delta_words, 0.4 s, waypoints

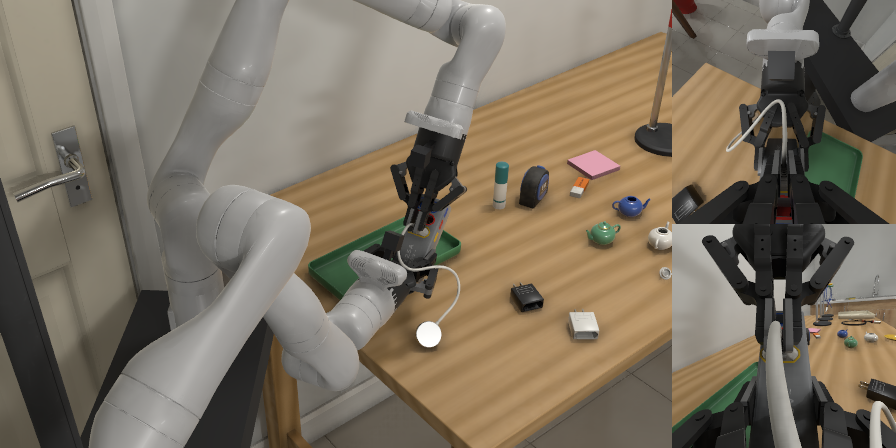R 94 869 1133, 47 9 88, 87 9 -48, 51. L 100 800 1139, -31 85 -42, -88 -9 46, 6. Camera 973, -2 58 82, 100 4 0

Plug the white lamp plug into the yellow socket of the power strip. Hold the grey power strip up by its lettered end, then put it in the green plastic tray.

R right 1 up 1 tipaway 0 close 10 L left 1 down 1 near 1 tipaway 0 open 38
